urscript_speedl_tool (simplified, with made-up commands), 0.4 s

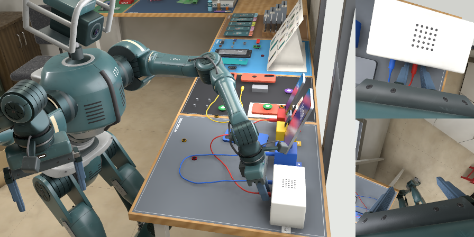R -287 505 583, 0 100 -1, -90 -1 -44, 110. L 202 775 851, 30 95 -8, -25 0 -97, 28. Base. Camera 818, -4 51 86, 100 7 0

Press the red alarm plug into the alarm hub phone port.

right: speedl(in_tool([0.000, 0.000, 0.000, 0.00, 0.00, 0.00]), a=5)
right: rq_move(0)
left: speedl(in_tool([0.000, 0.001, -0.001, 0.00, 0.00, 0.00]), a=5)
left: rq_move(255)
set_base([0.000, 0.000, 0.000])
